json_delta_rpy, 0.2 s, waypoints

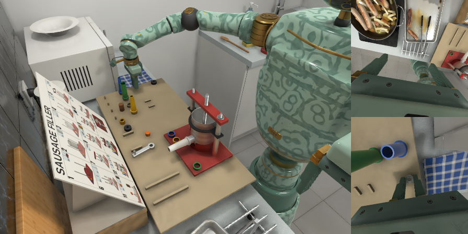R 460 -599 87, 0 0 -100, 0 -100 0, 21. L 476 324 413, 0 0 -100, 0 -100 0, 110. Base. Camera 741 336 730, -35 -65 -67, -88 48 -1

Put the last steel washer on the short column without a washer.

{"right": {"position": {"x": 0.4, "y": -0.2, "z": -0.3}, "grip": 0.00}, "left": {"position": {"x": 0.4, "y": -0.1, "z": -0.2}}, "base": {"forward": 0.0, "left": 0.1, "turn_left": 0.0}}
